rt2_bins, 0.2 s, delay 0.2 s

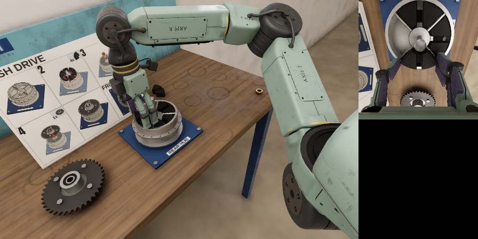R 645 181 112, 1 -1 -100, -97 -23 0, 75. Base. Camera 184 275 492, 67 -31 -67, -50 -86 -10

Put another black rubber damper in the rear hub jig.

0 128 128 127 128 128 128 107 128 128 128
